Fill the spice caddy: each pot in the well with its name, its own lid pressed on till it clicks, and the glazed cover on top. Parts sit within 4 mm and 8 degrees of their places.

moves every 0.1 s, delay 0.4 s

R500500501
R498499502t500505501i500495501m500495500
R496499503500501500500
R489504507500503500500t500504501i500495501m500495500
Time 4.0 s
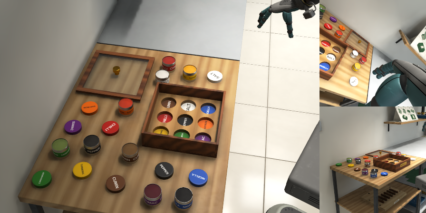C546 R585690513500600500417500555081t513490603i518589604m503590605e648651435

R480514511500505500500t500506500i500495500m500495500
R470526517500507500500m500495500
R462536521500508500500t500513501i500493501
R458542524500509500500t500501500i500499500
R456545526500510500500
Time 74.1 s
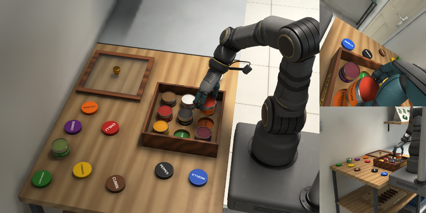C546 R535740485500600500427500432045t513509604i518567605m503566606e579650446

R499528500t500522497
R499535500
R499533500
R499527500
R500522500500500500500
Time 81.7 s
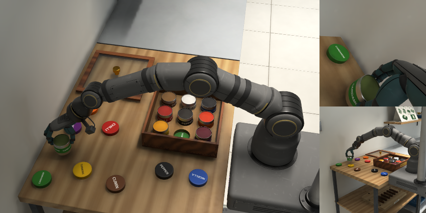C546 R421754459491600499401491492045t513510605i518569605m504567605e524686456

R569485509500489499500
R569485509500489499500
R569485509500489499500
R569485510500489499500e555475498
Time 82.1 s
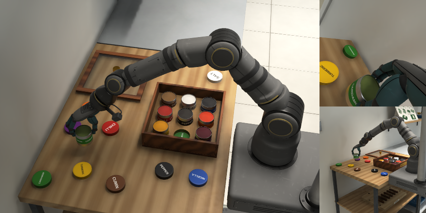C546 R440747461491600499402491482045t513510605i518569605m504567605e538669463

R569485510500489499500e552477485
R569486510500489499500e547479469
R569486510499489499500
R568486509499489500500t502522496i499488499m500491498
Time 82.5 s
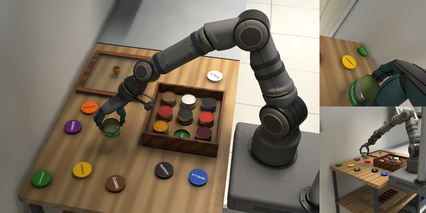C546 R462742464491600498405491471045t513510605i518569605m504567605e555659469

R568486509499489500500
R568488509499489500500
R566493510500489500500
R556503508499490500500
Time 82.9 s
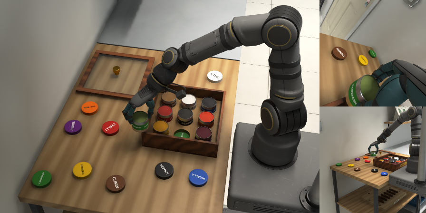C546 R484737467492600497409492460045t513510605i518569605m504567605e571652462

R542514506499493500500
R525519504499495499500
R513519502
R505513501
